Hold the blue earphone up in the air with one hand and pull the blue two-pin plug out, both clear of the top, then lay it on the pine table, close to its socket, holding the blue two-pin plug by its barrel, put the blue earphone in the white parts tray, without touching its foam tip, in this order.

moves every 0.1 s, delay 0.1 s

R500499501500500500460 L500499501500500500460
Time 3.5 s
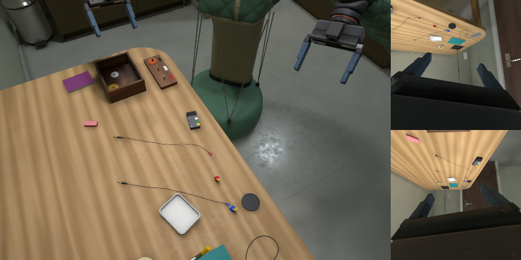C555 R438636438533567434581516557110e355657564 L576628380460562432573476436110e696666449

R503499497499499502460 L497499498500501497460
R509499491497496505460 L493500492500503494460
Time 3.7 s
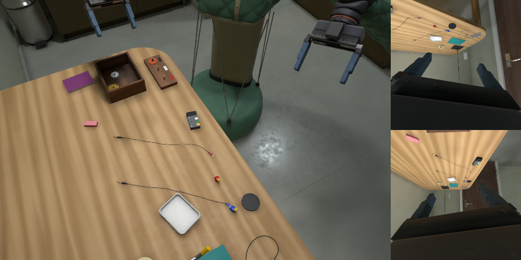C555 R439636437533567434580517557082e355658563 L576628380461563433572475435087e695665448

R515500482495493509460 L487502485500506490460
R521501476493491512460 L483504479501508486466
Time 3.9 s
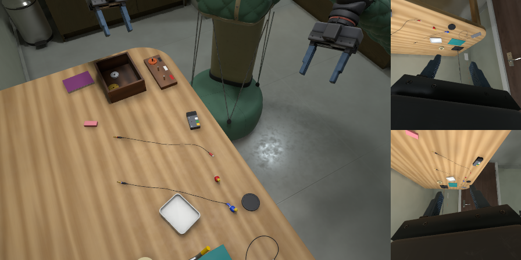C555 R442637434532567433576524560043e356659557 L573629377463565434568470432047e692664444

R525502473492490513479 L480506476501509484500
R527503472492490514500 L478508474501510484500
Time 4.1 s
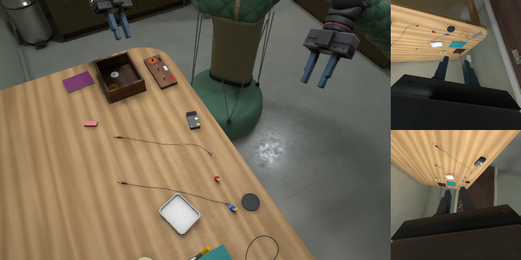C555 R447638427530567432568535564022e359662548 L569631371467570437559463428034e686663436

R527504472492491514500 L477510475501510485500
R528505472492490514500 L477511474502510485500
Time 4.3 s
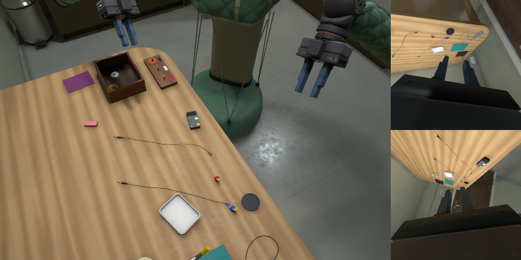C555 R453639421528566430560545567022e361663538 L564633365470574440549458423034e679663430

R527506472492490514500 L477513473502510485500
R528507471493491515500 L476515473502511486500
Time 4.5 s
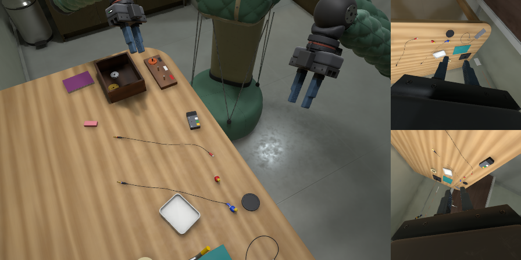C555 R460641413526565428546557568022e365665530 L557637357476580445535454418034e672662424

R528509471493491515500 L476517473503511486500
R529509471493490514500 L476519472503511486500e464501478
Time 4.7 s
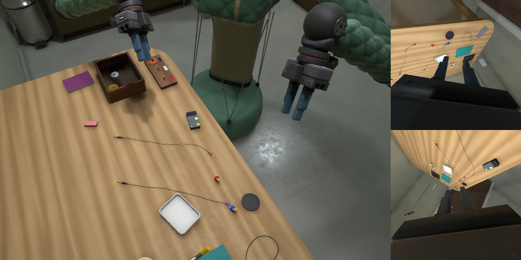C555 R466643406524564427535564568022e368665521 L552642351480583449523453415034e665661420

R527510471493491514500 L476520473503512487500e464502480
R527509472493491515500 L476521474503512487500
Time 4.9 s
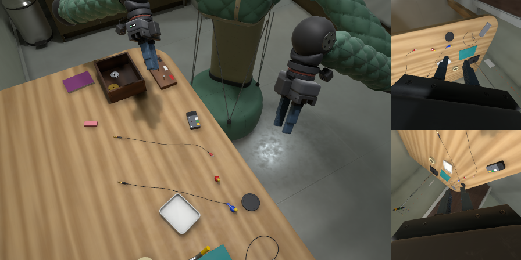C555 R470645401523564426526569567022e372666514 L548645347483586451514453413034e658661416

R527510472494491515500 L477522474504512487500
R526510473494491515500 L478522475504513487500
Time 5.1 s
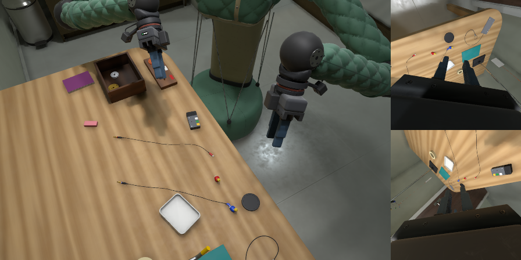C555 R478648393520563425510575565022e376665507 L542652339488589457498456410034e652660412

R525511472494491515500 L478524476505513488500
R523511474494491515500 L479525477505513488500
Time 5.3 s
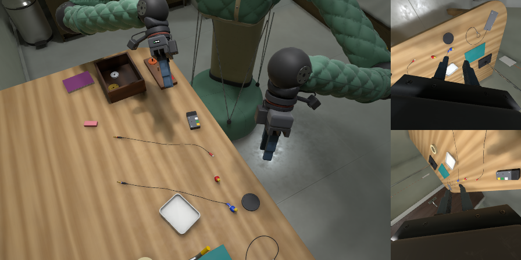C555 R482650388518562424500578563022e380664501 L539656335491591460489459409034e645659409

R523511475494491515500 L480525479505513488500
R521511476495491515500 L482525481505513489500
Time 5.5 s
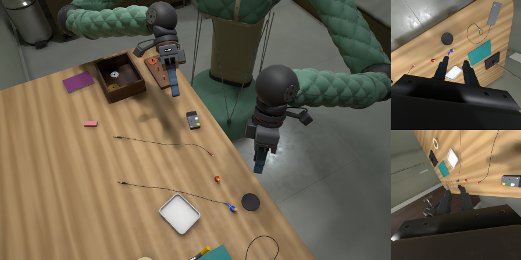C555 R487653382517561422487580559022e383663495 L535662330496593464476464410034e639658406

R519511477495491516500 L484526483506514490500
R517511478495491516500 L486526484506514490500
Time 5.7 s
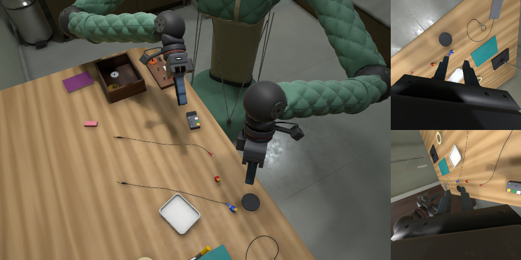C555 R492657375514560421470579554022e386662491 L530669325501595470461473412034e634657404

R516510479495491516500 L487526486507514490500e467502492
R513509481495492516500 L489526488507513490500
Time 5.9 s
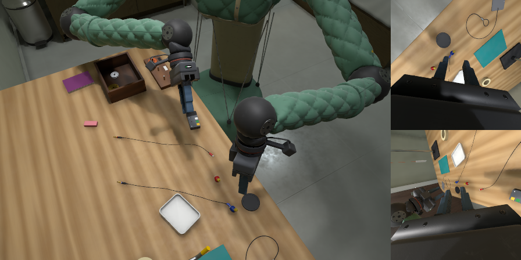C555 R495659371512559420458576549022e389659487 L528675322505597475451481415034e628657403

R511508484495492516500 L491526492507514491500
R508507485496491516500 L493525495508514491500
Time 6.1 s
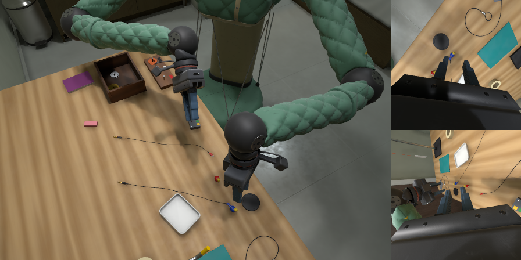C555 R497661367510557419446572544022e391657483 L526682320510597480441489420034e623656402

R506506488497492514500 L496522497507513492500
R503504491497494512500 L497518500506510494500
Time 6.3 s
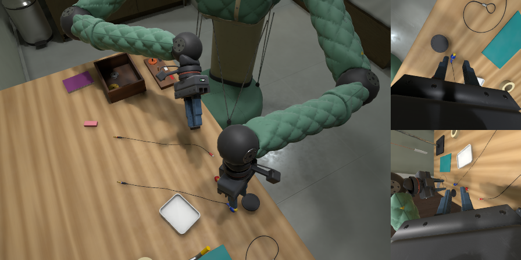C555 R498662364509557418439568540022e392654481 L526685319513598483435495424034e620656401

R501502496498496508500 L500511501504506496500
hold
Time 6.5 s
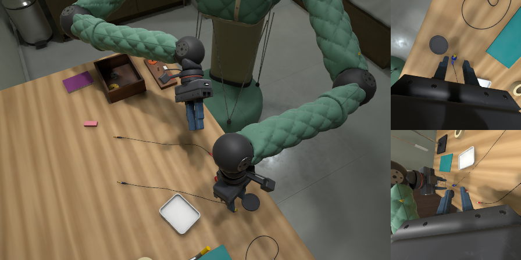C555 R498663363508556418433564537022e393653480 L526689319515598486432500427034e618656401

L499498501500501500500
hold
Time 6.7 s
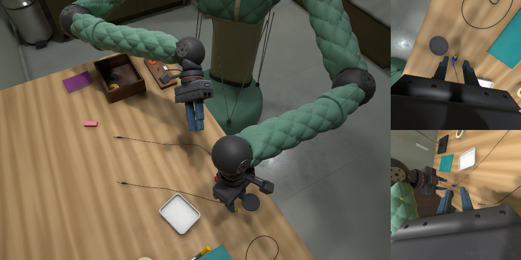C555 R498663363508556418433564537022e393653480 L526689319515598486431500428034e618656401

hold
L500498501
hold
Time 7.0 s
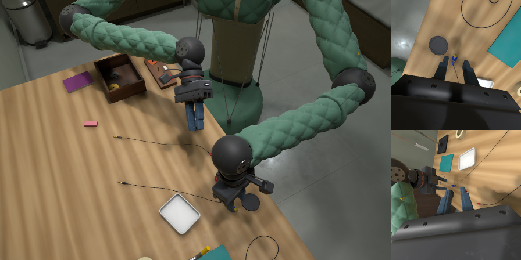C555 R498663363508556418433564537022e393653480 L526689319515598486431500428034e618656401

R499498502 L500496502
hold
hold
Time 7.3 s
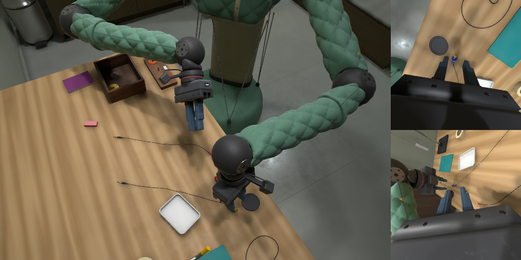C555 R498663363508556418433564537022e392653480 L526688319515598486431500428034e618656401

L499498502
R500498501
L500500501500500500495
L500508501
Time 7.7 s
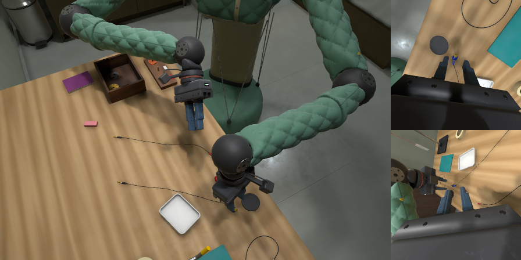C555 R498663363508556418433564537022e393653480 L525688320515598486431500428034e618656401

L500518501499501500500
L500523501
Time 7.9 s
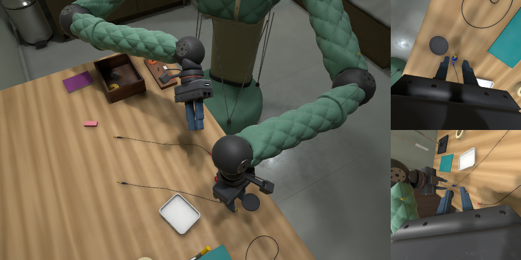C555 R498663363508556418433564537022e393653480 L526691319515598486431500428029e619657401

L500523501500501500500
L500519501
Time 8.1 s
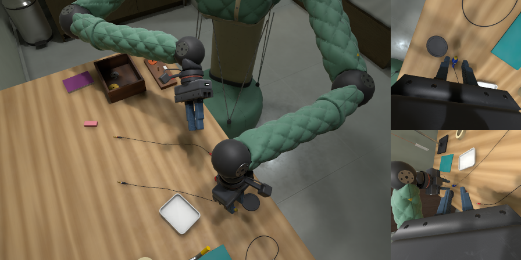C555 R498663363508556418433564537022e393653480 L526698319515598486430500428029e619659402

L499514502
L499506502
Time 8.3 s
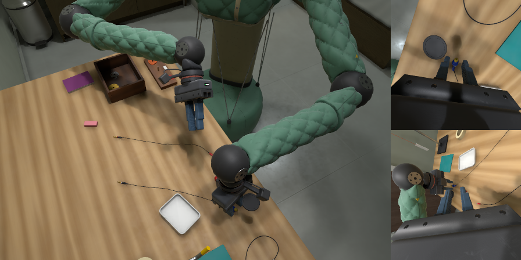C555 R498663363508556418433564537022e393653480 L526701319515598486430500429029e619661402

hold
hold
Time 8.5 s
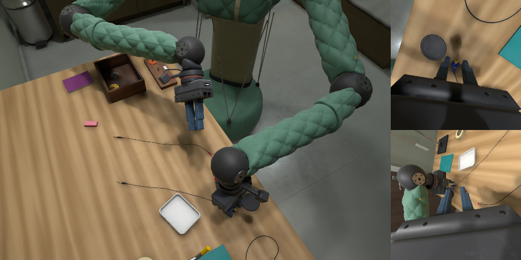C555 R498663363508556418433564537022e393653480 L526702319515598486430500429029e619661402

L500498501500500500495
hold
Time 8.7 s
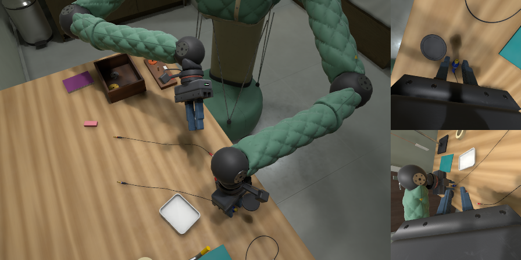C555 R498663363508556418433564537022e393653480 L526702319515598486430500429029e619661402

hold
L499498501500500500495
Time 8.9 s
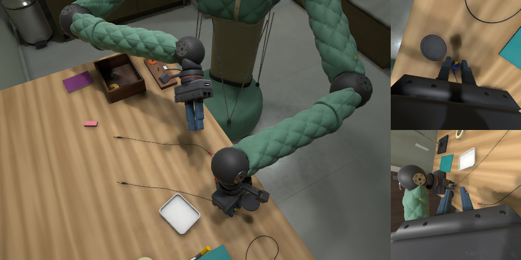C555 R498663363508556418433564537022e393653480 L526702319515598486430500429024e619661402

hold
L500498502499500500495
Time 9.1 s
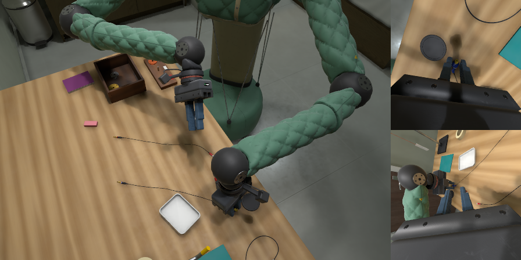C555 R498663363508556418433564537022e393653480 L526702319515598486430500429019e619661402

L500498502
L500498501500500500495e490505500
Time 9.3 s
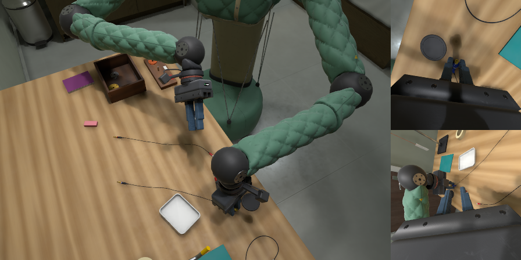C555 R498663363508556418433564537022e393653480 L526702319515598485430500429016e620661402

hold
hold
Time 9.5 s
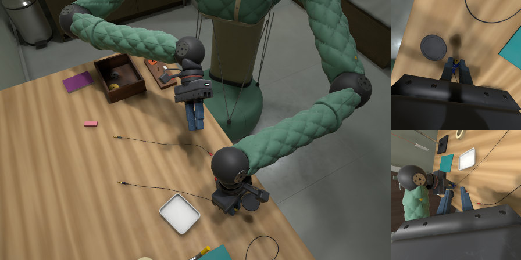C555 R498663363508556418433564537022e393653480 L526702319515598486430500429015e619662403

hold
hold
L498489502500500502500
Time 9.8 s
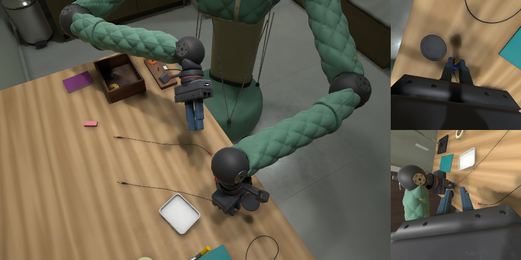C555 R498663363508556418433564537022e393653480 L526702319514598486430500429015e619662403

L497481502499500505500
R501501496500497500500 L495479502499500510500
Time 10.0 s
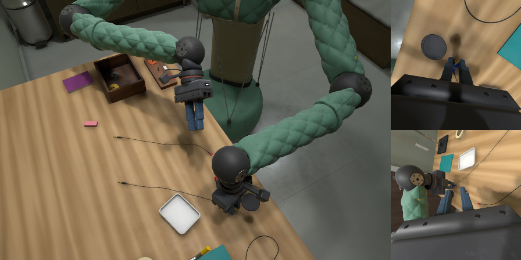C555 R498663363508556418433564537022e393653480 L525699319511598485430497429015e620661403

R502504490500494500500 L493481503499499515500
R502507484500492500500 L491483503499499517500
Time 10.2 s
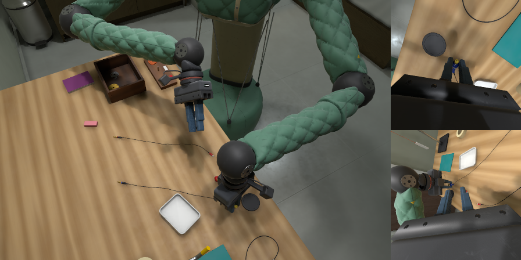C555 R499664361512556418431564534022e393653480 L524695320501599484431490428015e623662403

R502508481501490500500 L489484504499499518500
R501509479501488500500 L487486505499500518500
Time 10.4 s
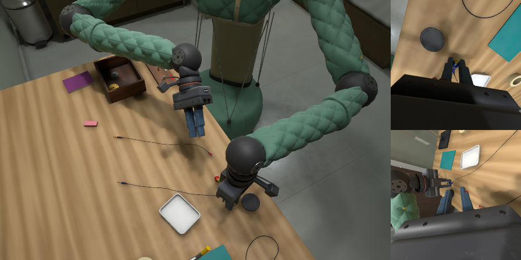C555 R499666356517557420429564530022e393652480 L522692320489598484433480428015e626664405

R501509479500488500500 L486487505499500517500
R502510479500488500500 L484488505500499517500
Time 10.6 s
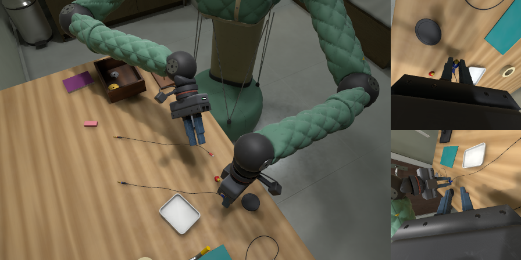C555 R499669350526557422426563522022e393651479 L518689322474595483437470428015e629666406

R502510479500488500500 L483488505500499517500
R503509480500488500500 L484490505500500517500e498520508
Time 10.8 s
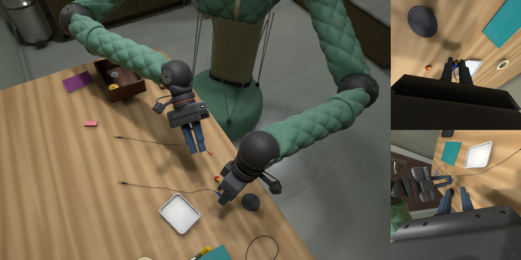C555 R500671347531557424424563517022e394650478 L515687322465592483441464427015e630669408

R504508481499489499500 L485490505500500517500e497522509
R505508481499489499500 L484489506500500518500
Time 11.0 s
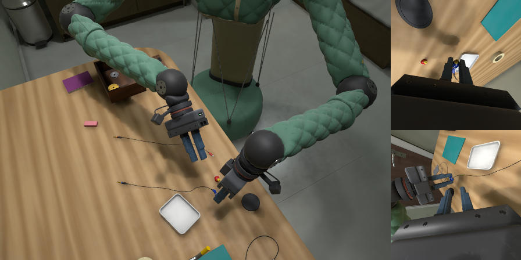C555 R501674341539557427423564509022e396649476 L511685323451586484447456427015e631674410

R505508482499489499500 L485488505500500517500
R505505485499490500500 L488489504500500515500
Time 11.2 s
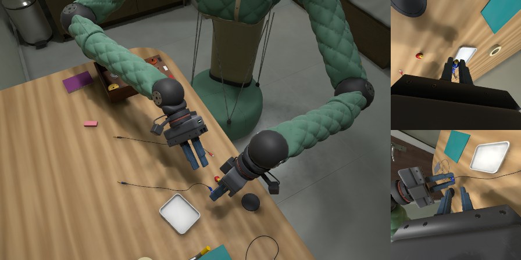C555 R502675338543556430423564504022e397648474 L509683324443581484452451427015e631677412

R505504489499492500500 L491491504501500511500
R503501495 L495493503500500506500
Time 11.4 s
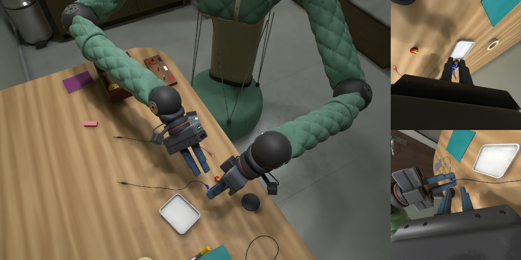C555 R503677335548556433423564498022e399647473 L507682324436575484457448427015e632680413

hold
hold
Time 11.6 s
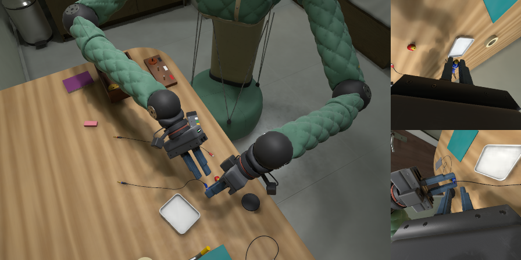C555 R503677335548556433423564498022e399647472 L507681324435574484457447427015e632680413

L499498501
hold
hold
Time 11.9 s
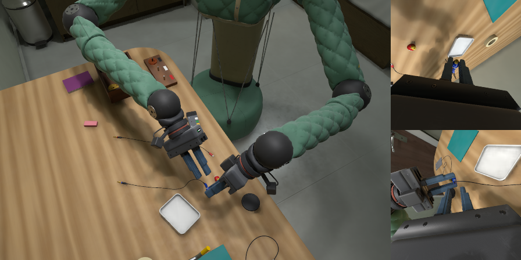C555 R503677335548556433423564498022e399647472 L507682324435574484457447427015e632680413

hold
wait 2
R501501497
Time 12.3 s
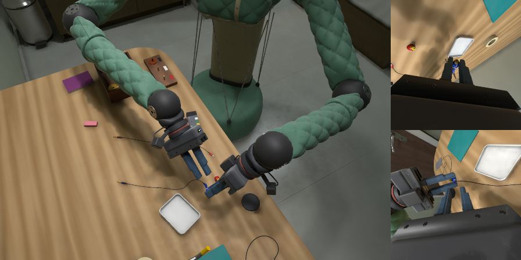C555 R503677335548556433423564498022e399647472 L507681324435574484457447427015e632680413

R503503493
R505504492
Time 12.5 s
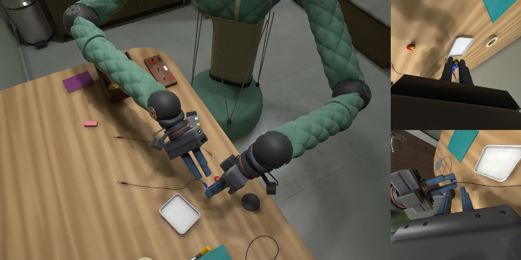C555 R504678332548556433423564498022e401648471 L507681324435574484457447427015e632680413

R505503492
R503502493
